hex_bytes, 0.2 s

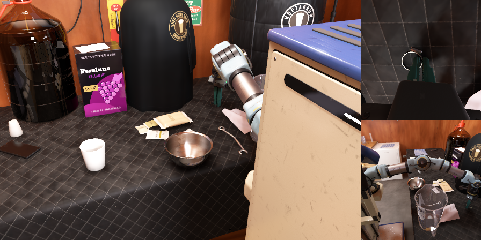R 169 701 1406, -1 100 7, 81 5 -58, 5. Camera 716, -1 49 87, 100 1 0

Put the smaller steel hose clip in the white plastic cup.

800800800800800800FF5
